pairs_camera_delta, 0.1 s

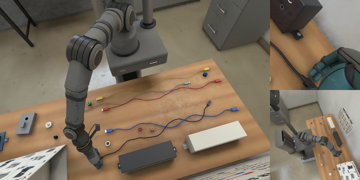R -168 323 706, 8 48 87, 42 78 -47, 23, tips 13 20 105, 17 57 105, 4 56 105. Base. Camera 769, -8 -48 -87

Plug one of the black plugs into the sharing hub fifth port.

position x=+0 y=+0 z=+0 grip=+5 thumb thumb_x=+1 thumb_y=-3 thumb_z=+0 index index_x=+0 index_y=+3 index_z=+0 middle middle_x=+0 middle_y=+1 middle_z=+0
